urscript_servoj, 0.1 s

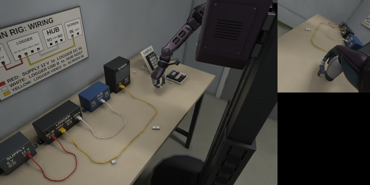R joints 35 63 -89 98 107 -23 -56, 297 -192 54, -22 11 -97, 46 89 -1, 5, tips 14 25 91, 15 49 92, 5 36 60, -9 34 54, -18 33 49. Torso joints 836. Base. Camera 74 677 730, 29 -72 -63, -92 -38 0
servoj([0.6066, 1.1021, -1.5486, 1.7022, 1.8640, -0.4065, -0.9693])
rq_move(238)
set_thumb([0.014, 0.025, 0.091])
set_index([0.015, 0.049, 0.092])
set_middle([0.005, 0.036, 0.060])
set_ring([-0.009, 0.034, 0.054])
set_little([-0.018, 0.033, 0.049])
set_torso([0.836])
set_base([0.000, 0.000, 0.0000])

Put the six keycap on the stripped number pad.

servoj([0.4911, 1.1747, -1.4097, 1.6179, 2.0917, -0.5420, -1.3110])
rq_move(242)
set_thumb([0.014, 0.025, 0.090])
set_index([0.015, 0.048, 0.092])
set_ring([-0.009, 0.034, 0.053])
set_little([-0.017, 0.033, 0.049])
set_base([0.000, 0.000, 0.0005])
